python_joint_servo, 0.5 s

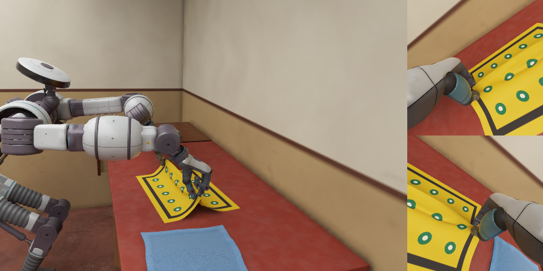R joints -16 110 52 75 109 -52 -12, 835 -640 869, 0 -1 -100, 98 18 -1, 0, tips 21 50 152, 25 69 153, 9 56 79. L joints 136 -2 -87 87 60 -98 97, 745 -288 869, 0 -1 -100, -98 -18 1, 0, tips 22 -50 152, 25 -69 154, 9 -56 79. Torso joints 208. Base. Camera 655 -1689 1379, 18 95 -26, 98 -18 4
right.servo_j([-0.277, 1.914, 0.911, 1.313, 1.896, -0.903, -0.205])
right.gripper.move(0.000)
right.move_thumb(0.021, 0.050, 0.152)
right.move_index(0.025, 0.069, 0.153)
right.move_middle(0.009, 0.056, 0.079)
left.servo_j([2.376, -0.044, -1.524, 1.516, 1.042, -1.705, 1.691])
left.gripper.move(0.000)
left.move_thumb(0.022, -0.050, 0.152)
left.move_index(0.025, -0.069, 0.154)
left.move_middle(0.009, -0.056, 0.079)
torso.move(0.208)
base.move(0.000, 0.000, 0.000)

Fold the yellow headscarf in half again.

right.servo_j([-0.183, 1.862, 0.968, 1.337, 1.916, -0.937, -0.264])
right.move_thumb(0.022, 0.057, 0.150)
right.move_index(0.026, 0.062, 0.151)
left.servo_j([2.540, -0.069, -1.547, 1.531, 1.109, -1.754, 1.759])
left.move_thumb(0.023, -0.058, 0.149)
left.move_index(0.026, -0.061, 0.151)
left.move_middle(0.009, -0.056, 0.078)
torso.move(0.206)
